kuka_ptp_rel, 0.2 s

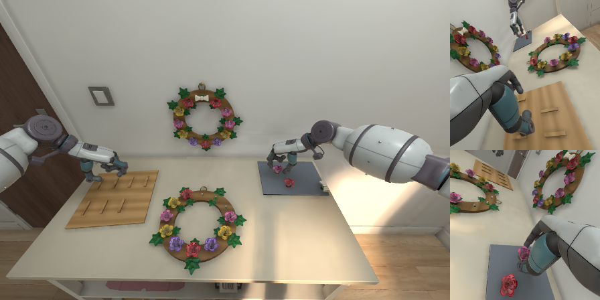R joints 89 51 -79 84 100 -47 -38, 796 -236 99, 4 5 -100, 50 86 6, 24, tips 21 28 154, 22 90 155, 9 55 90. L joints 68 64 -45 86 104 -72 -60, 694 439 143, 0 0 -100, -35 94 0, 31, tips 24 -23 135, 24 -93 136, 8 -55 93. Torso joints 492. Base. Head 0 38. Camera 195 0 670, 79 0 -62, 0 -100 0

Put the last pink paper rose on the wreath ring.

R: PTP_REL {A1 0.88, A2 0.08, A3 -2.46, A4 6.63, A5 -5.09, A6 2.52, A7 7.71}
R: GRIP(21.4)
L: PTP_REL {A1 0.11, A2 0.05, A3 0.05, A4 0.10, A5 0.01, A6 -0.05, A7 0.08}
L: GRIP(30.4)
